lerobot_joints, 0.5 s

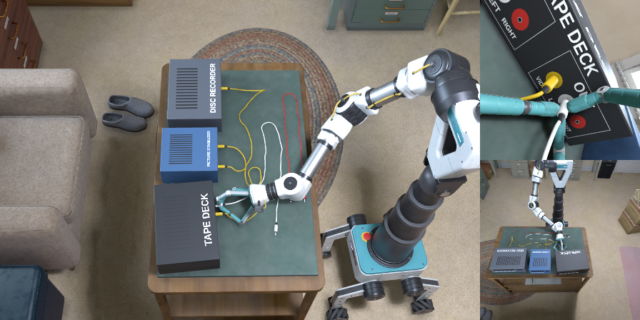R joints 31 20 -67 72 -45 -45 157, 746 -47 39, 95 4 -32, 20 -85 49, 7, tips 0 -7 165, 13 8 166, -7 3 166. Torso joints 435. Base. Camera 778 775 1785, -7 -50 -86, -99 11 2
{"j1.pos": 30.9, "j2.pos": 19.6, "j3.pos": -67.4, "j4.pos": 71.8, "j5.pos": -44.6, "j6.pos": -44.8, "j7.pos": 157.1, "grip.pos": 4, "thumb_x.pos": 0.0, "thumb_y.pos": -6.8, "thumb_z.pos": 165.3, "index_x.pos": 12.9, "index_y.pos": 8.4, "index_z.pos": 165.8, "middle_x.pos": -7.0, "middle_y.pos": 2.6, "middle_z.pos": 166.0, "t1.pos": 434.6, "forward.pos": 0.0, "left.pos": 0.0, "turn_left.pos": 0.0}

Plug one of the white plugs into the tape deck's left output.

{"j1.pos": 30.4, "j2.pos": 19.7, "j3.pos": -66.2, "j4.pos": 71.6, "j5.pos": -45.2, "j6.pos": -42.9, "j7.pos": 156.6, "grip.pos": 0, "thumb_x.pos": 0.0, "thumb_y.pos": 0.7, "thumb_z.pos": 161.0, "index_x.pos": 0.9, "index_y.pos": 0.4, "index_z.pos": 160.2, "middle_x.pos": 4.5, "middle_y.pos": -2.4, "middle_z.pos": 159.9, "t1.pos": 434.3, "forward.pos": 0.0, "left.pos": 0.1, "turn_left.pos": 0.0}
